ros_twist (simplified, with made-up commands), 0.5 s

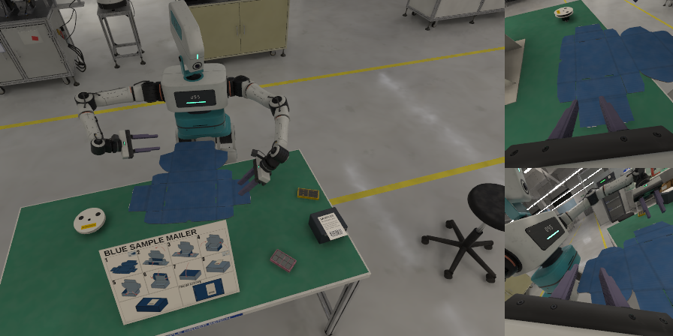R 332 -203 151, -35 89 -30, 80 12 -59, 51. L 606 194 77, -1 -65 -76, -100 2 0, 50. Base. Camera 1542 168 1182, -69 6 -72, 10 100 -1

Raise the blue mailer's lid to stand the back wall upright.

right_twist: {linear: {x: -0.038, y: -0.048, z: -0.053}, angular: {x: 0.11, y: 0.57, z: -0.43}}
right_gripper: {position: 0.051}
left_twist: {linear: {x: 0.000, y: 0.000, z: 0.000}, angular: {x: 0.00, y: 0.00, z: 0.00}}
left_gripper: {position: 0.050}
cmd_vel: {linear: {x: 0.000, y: 0.000}, angular: {z: 0.000}}
